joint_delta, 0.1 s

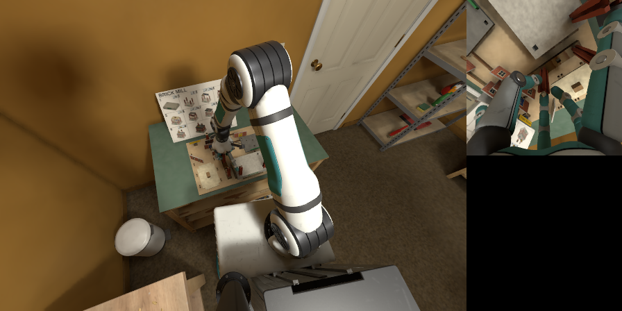R joints -19 39 115 1 26 -82, 500 151 107, 0 0 -100, -17 99 0, 24, tips 0 -20 147, 112 -37 130, 12 17 147, -12 16 147, -112 -37 129. Torso joints 830. Base. Camera 9 177 920, 50 -8 -86, -16 -99 0

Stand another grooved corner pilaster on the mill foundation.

R500500500500500500490t500506500i501500499m497496500r504495500l500500500 B500500500
